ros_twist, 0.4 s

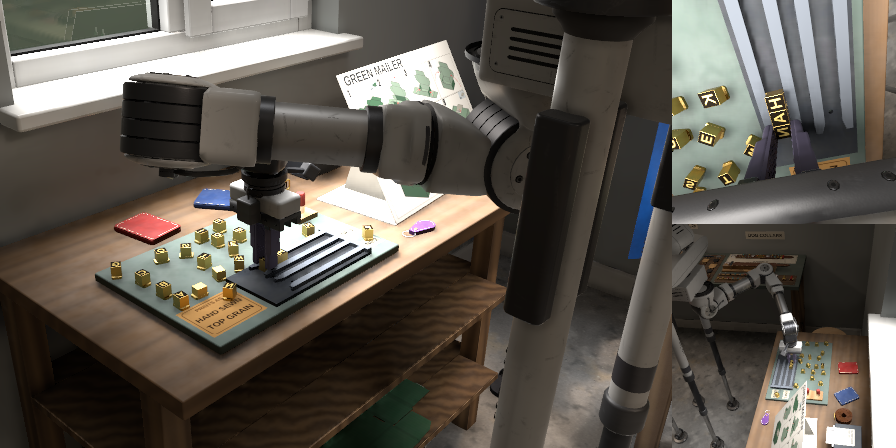R 665 -20 47, 0 0 -100, -100 -4 0, 17. Base. Camera -117 678 618, 60 -67 -44, -73 -68 3

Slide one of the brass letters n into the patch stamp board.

twist: {linear: {x: 0.000, y: 0.000, z: 0.000}, angular: {x: 0.00, y: 0.00, z: 0.00}}
gripper: {position: 0.032}
cmd_vel: {linear: {x: 0.000, y: 0.000}, angular: {z: 0.000}}
